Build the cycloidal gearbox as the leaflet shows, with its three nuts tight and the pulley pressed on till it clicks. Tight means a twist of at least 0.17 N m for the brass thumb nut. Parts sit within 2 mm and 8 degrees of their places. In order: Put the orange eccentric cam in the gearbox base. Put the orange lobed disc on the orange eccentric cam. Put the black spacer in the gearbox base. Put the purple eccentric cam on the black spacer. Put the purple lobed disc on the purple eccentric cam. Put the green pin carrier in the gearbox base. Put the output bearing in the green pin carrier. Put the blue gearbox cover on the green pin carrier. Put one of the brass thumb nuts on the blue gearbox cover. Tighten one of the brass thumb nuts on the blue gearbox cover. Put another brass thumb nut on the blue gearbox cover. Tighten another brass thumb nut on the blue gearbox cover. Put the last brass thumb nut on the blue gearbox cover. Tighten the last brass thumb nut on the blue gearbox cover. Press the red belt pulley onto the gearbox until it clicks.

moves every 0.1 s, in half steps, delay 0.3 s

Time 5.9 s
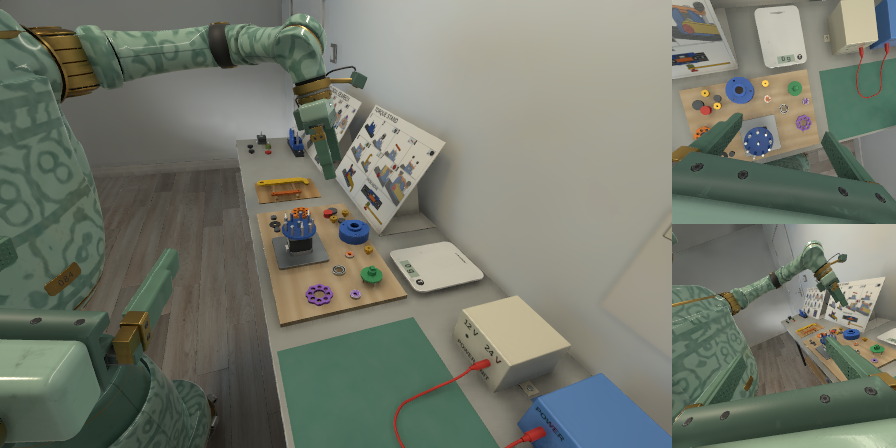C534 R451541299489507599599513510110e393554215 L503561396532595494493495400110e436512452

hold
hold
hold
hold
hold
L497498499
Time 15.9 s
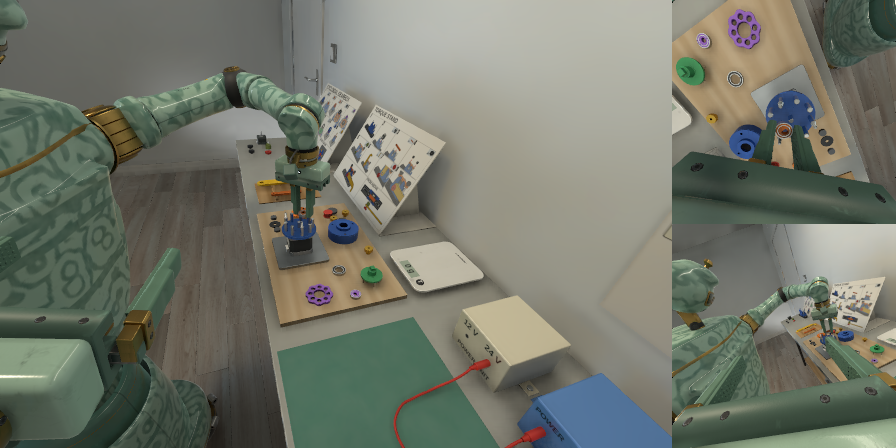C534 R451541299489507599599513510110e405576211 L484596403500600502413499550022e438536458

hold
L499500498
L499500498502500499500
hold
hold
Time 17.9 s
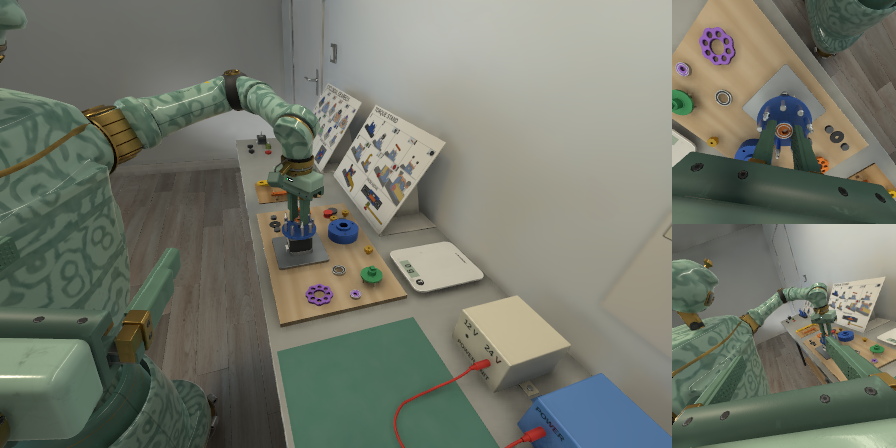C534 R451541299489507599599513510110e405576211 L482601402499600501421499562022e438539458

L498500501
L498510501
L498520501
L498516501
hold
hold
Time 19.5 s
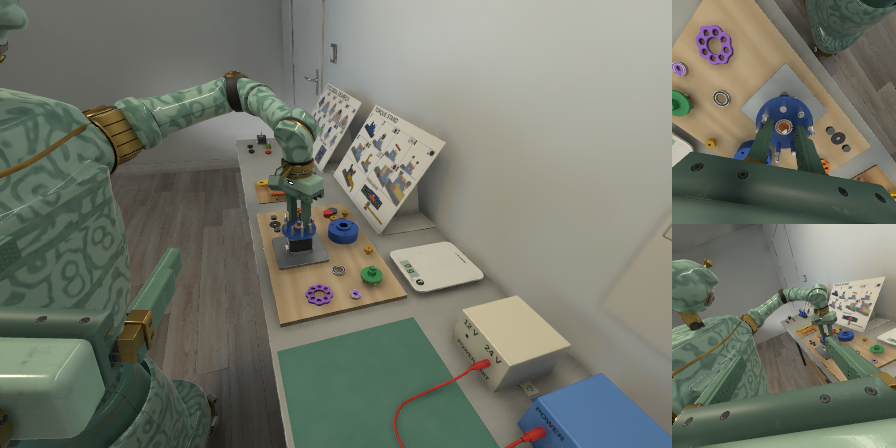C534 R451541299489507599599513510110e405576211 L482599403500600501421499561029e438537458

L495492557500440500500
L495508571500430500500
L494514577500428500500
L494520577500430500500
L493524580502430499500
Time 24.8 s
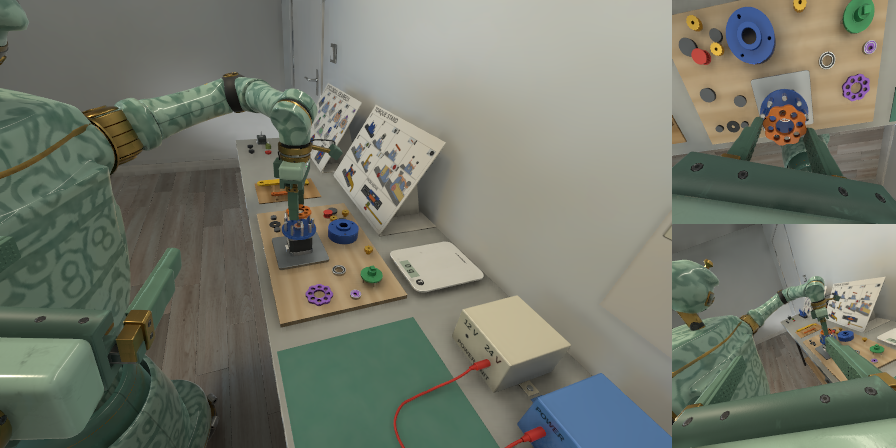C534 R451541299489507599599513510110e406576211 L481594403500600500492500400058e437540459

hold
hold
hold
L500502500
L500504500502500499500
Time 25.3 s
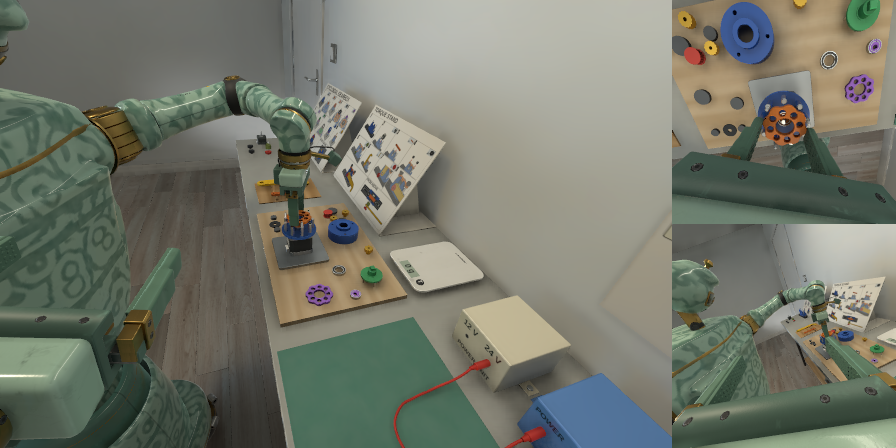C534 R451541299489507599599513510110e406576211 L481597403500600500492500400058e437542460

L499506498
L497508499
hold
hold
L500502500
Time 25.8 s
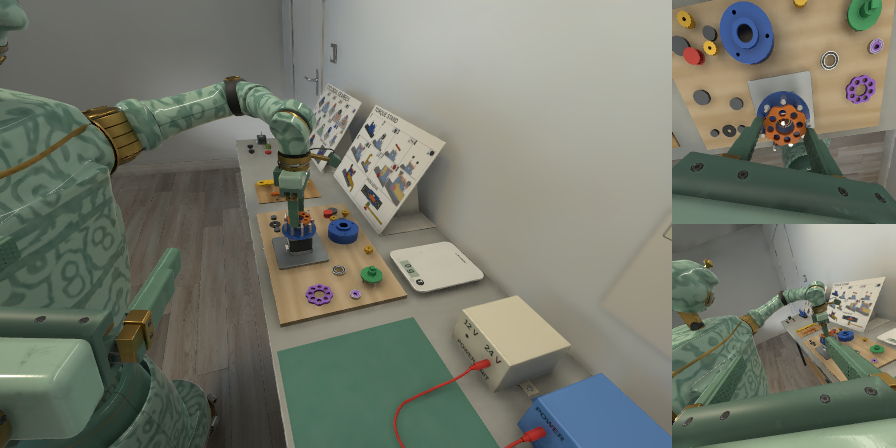C534 R451541299489507599599513510110e406576211 L481598402501600501492501400058e437542460

hold
L500502500500500500510
L500502500500500500507
hold
hold
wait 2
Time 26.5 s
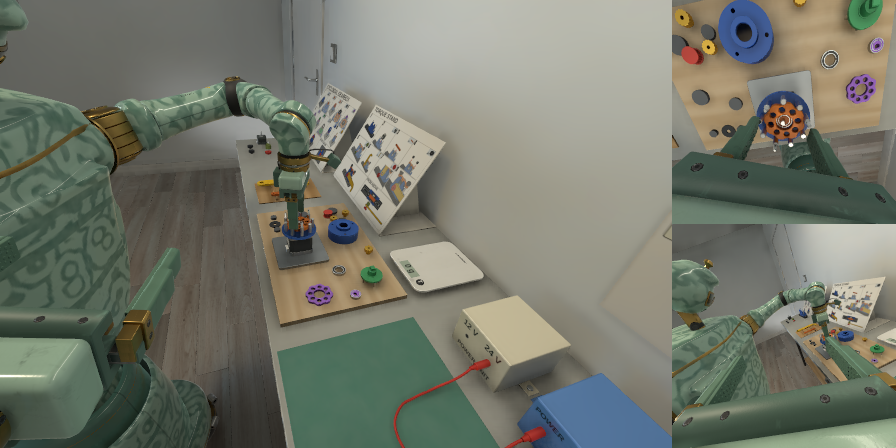C534 R451541299489507599599513510110e406576211 L481599402501600500492500400065e437542460

L498478501500502500479
L496458505500504500500
L484452527500516500500
L465464550500528500500
L456494565500532500500
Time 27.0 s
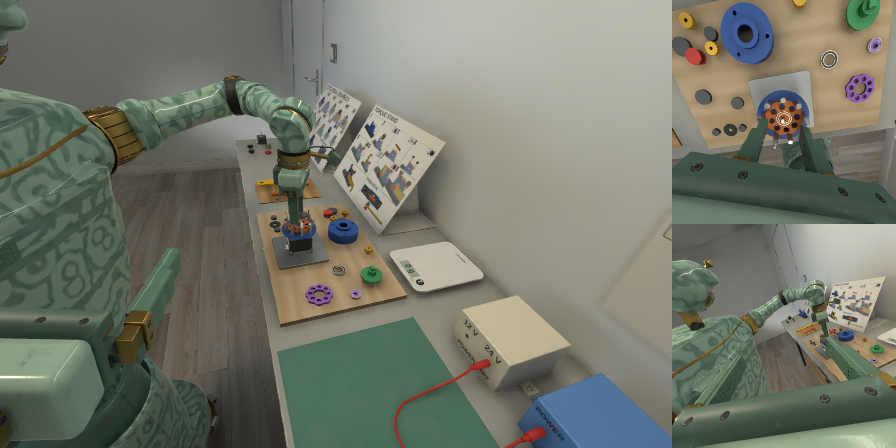C534 R451541299489507599599513510110e406576211 L481594403501600501491501400044e437541460

L453522572501534502500
L454542571501532502500
L457550567501530502500
L458558561501530502500
L462560556501528502500
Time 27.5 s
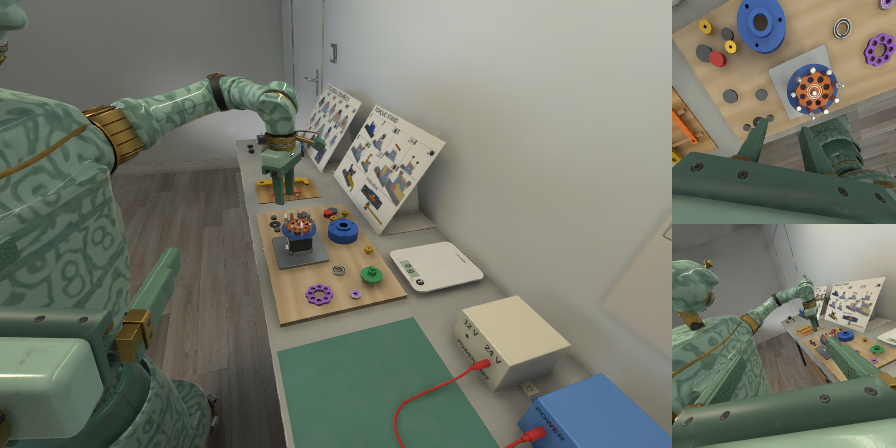C534 R451541299489507599599513510110e406576211 L470595419501600500463500407044e420544471

L471554541501522502500
L483542525500516500500
L493524511
hold
hold
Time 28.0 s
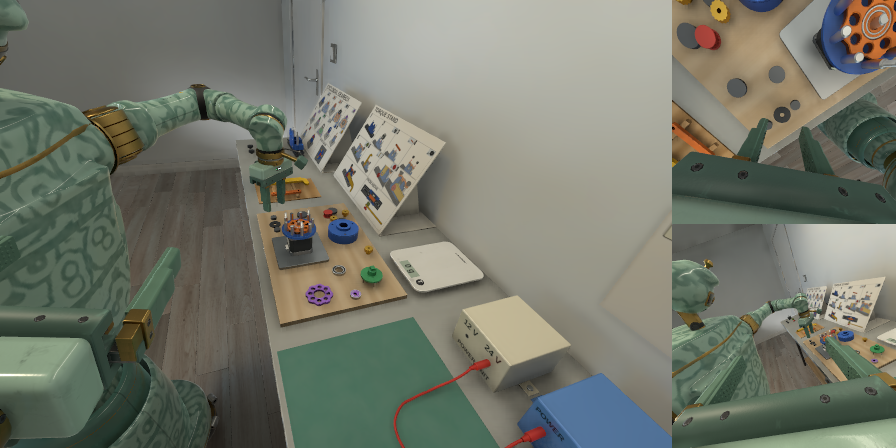C534 R451541299489507599599513510110e406576211 L462609431500600500443500418044e406551476

hold
L499520498
L499540498
L500546500
L502542499
L499534498
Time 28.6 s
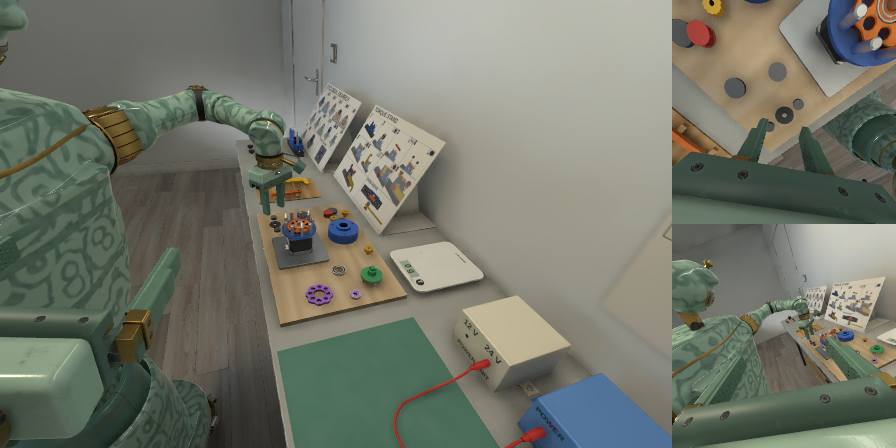C534 R451541299489507599599513510110e406576211 L461614432499600500443500418044e406552476

L500524500
L500512500
hold
hold
hold
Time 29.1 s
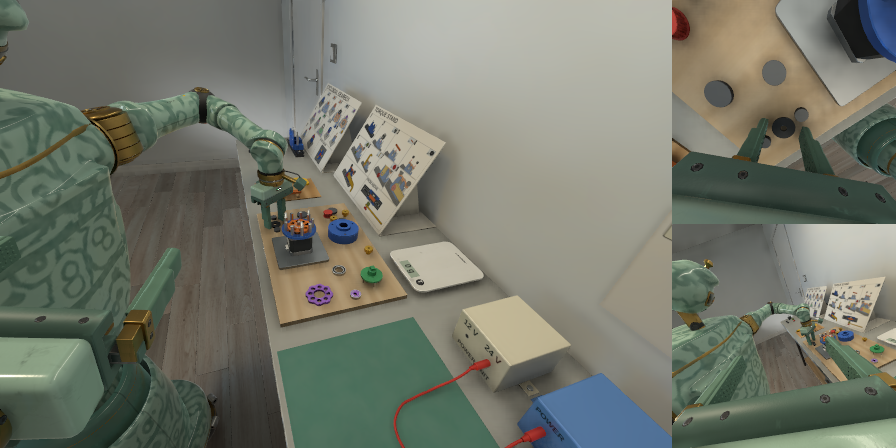C534 R451541299489507599599513510110e406576211 L462623432500600500442500418044e407553476

L498498501500500500476
hold
hold
hold
L500484500
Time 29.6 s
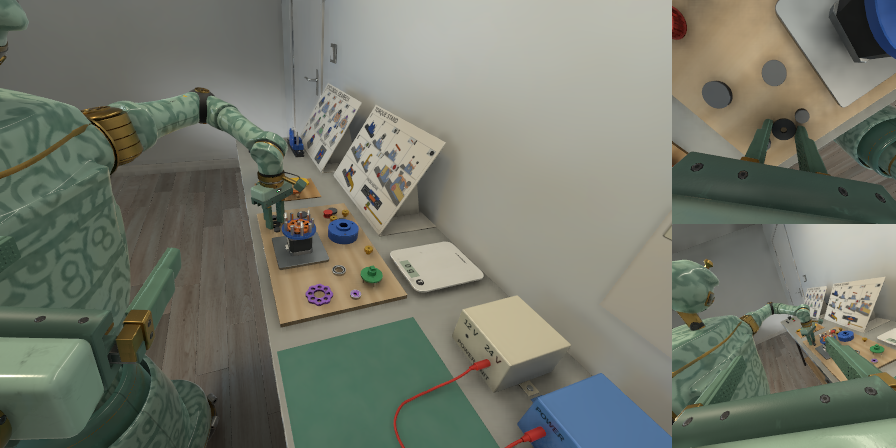C534 R451541299489507599599513510110e406576211 L461623432500600500443500418031e407553476

L502458499
L507434489500494500500
L515416474500488500500e529474494
L527412460501484502500
L536416447501480502500
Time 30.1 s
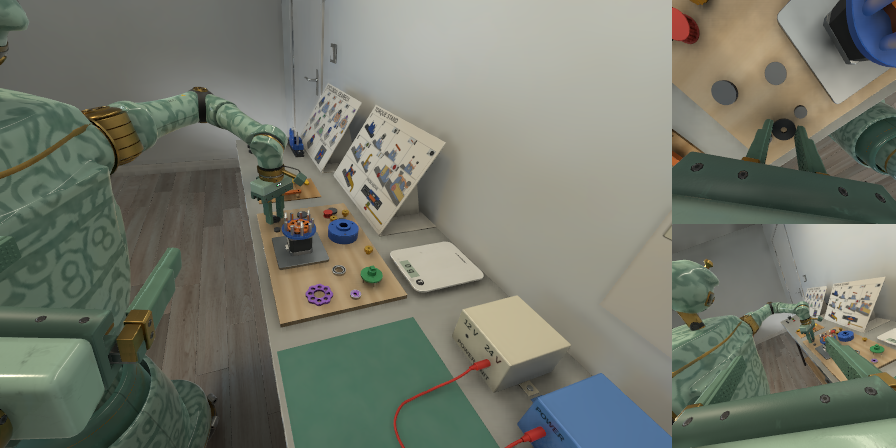C534 R451541299489507599599513510110e406576211 L462615431500600500444500417031e407552476

L541428437500478500500
L547436431500476500500
L551456426500474500500
L556480420500472500500
L546510434499474498500
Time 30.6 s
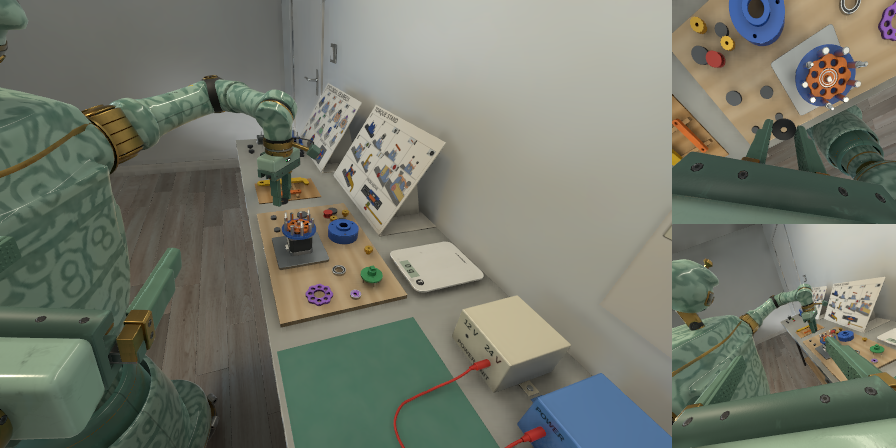C534 R451541299489507599599513510110e405576211 L472594417499600501461500408031e423542469

L527536460499482498500
L509538485499490498500
L501522497
L500506500
hold
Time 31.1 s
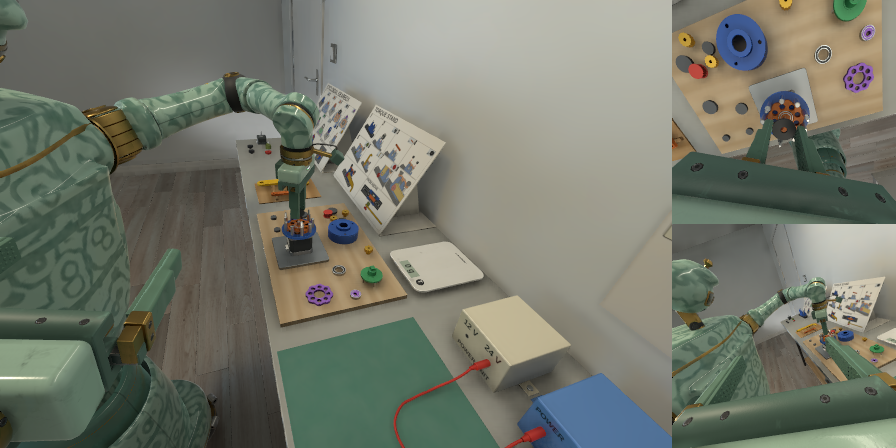C534 R451541299489507599599513510110e406576211 L482597403499600501479501402031e438541459

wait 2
L498506501
L498512501
L498516501
L500514500
L500508500
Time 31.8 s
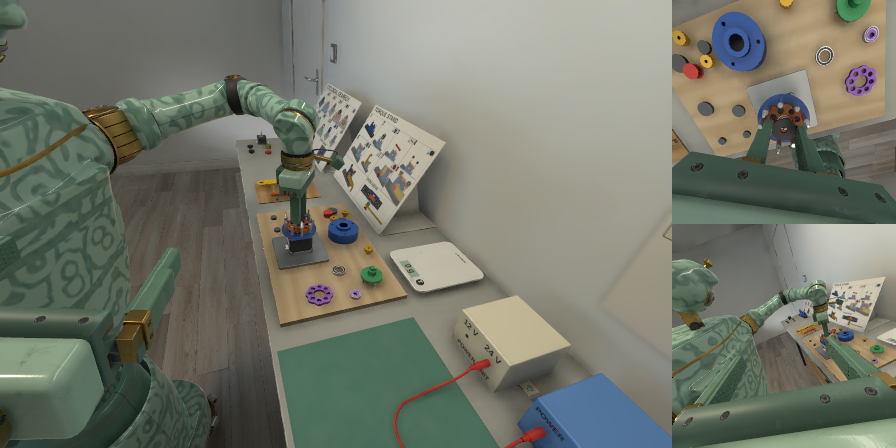C534 R451541299489507599599513510110e405576211 L482599403499600501479501402031e438542459

hold
hold
hold
L500506500
L500510500
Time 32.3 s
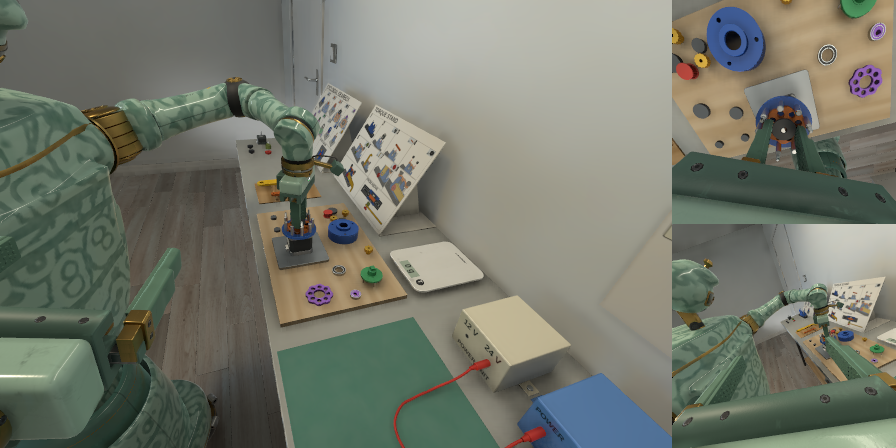C534 R451541299489507599599513510110e405576211 L482601403499600501479501402031e438543459

L498508501
hold
hold
L499500498
L499500498498500501510
L500500500498500501503
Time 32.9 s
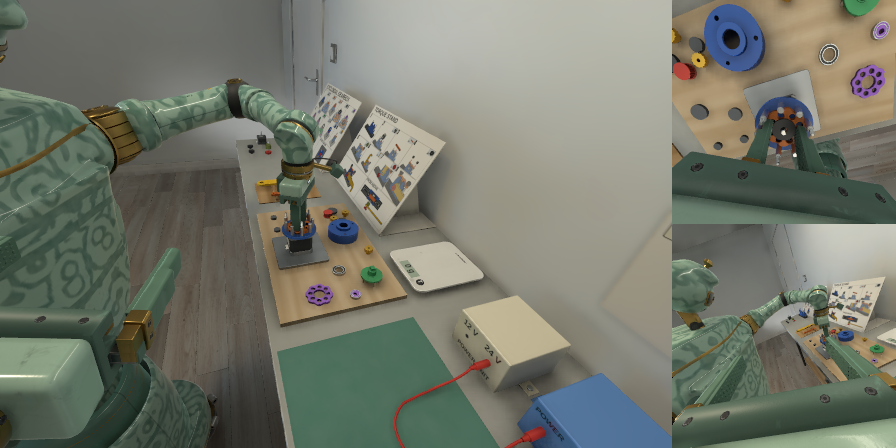C534 R451541299489507599599513510110e405576211 L482603403499600501479501402031e438543459

L500496500
L500474500
L499450498e496468498
L501436494e500464493
L510438486502498499500
L533472463500494500500
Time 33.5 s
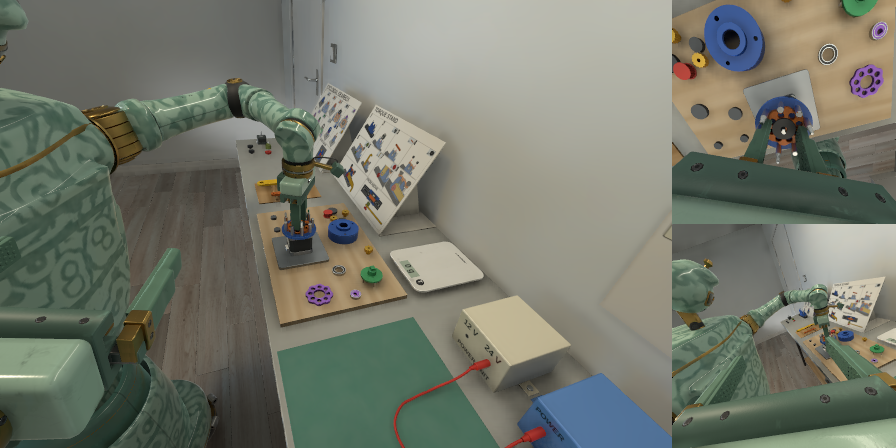C534 R451541299489507599599513510110e405576211 L483599403499600500479500402034e438541459

L558508438500490500500
L567530426500488500500
L567536423500488500500
L566540424499490498500
L566544424499490498500
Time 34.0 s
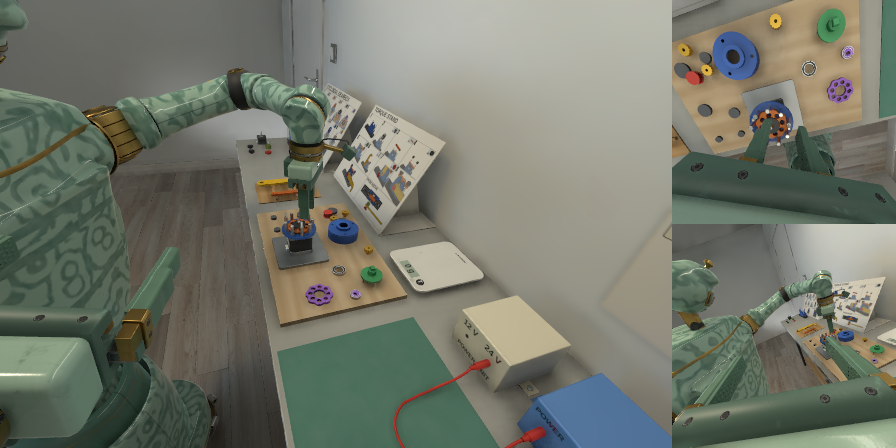C534 R451541299489507599599513510110e406576211 L492592393499600501485501401034e448537447

L565546427499490498500
L563548430499490498500
L550546443499492498500
L536538459499492498500
L520522478
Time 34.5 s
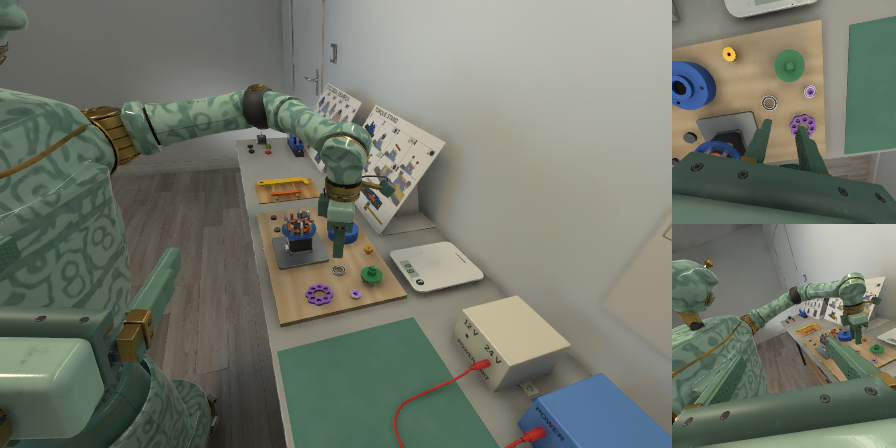C534 R451541299489507599599513510110e406576211 L510603374499600501494501400034e461544423

hold
hold
hold
L500520500502496499504
L500540500502494499500
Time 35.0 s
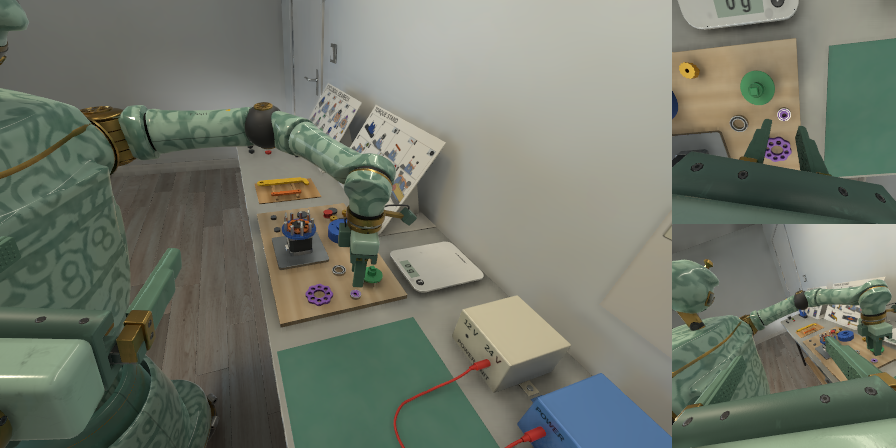C534 R451541299489507599599513510110e406576211 L516610367499600501499501400034e464548415

L500548500500492500500
L500544500499492498500
L498534501
L498524501
L500512500
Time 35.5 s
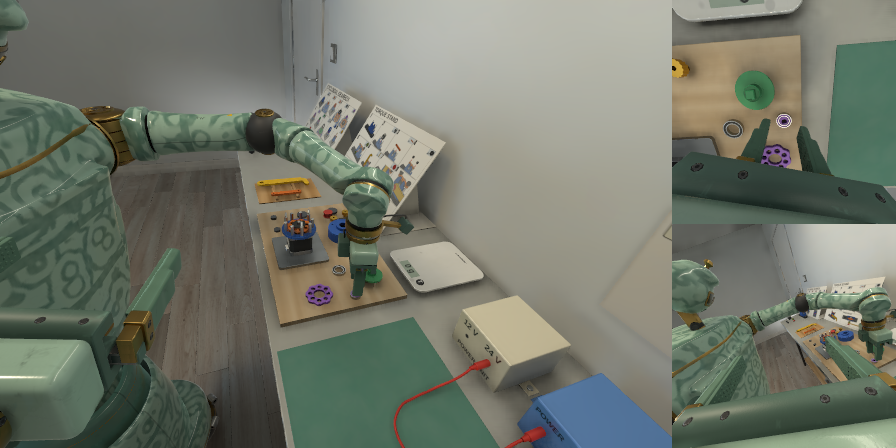C534 R451541299489507599599513510110e406576211 L516618367500600501503501400038e464553415

hold
hold
hold
L498498501500500500474
hold
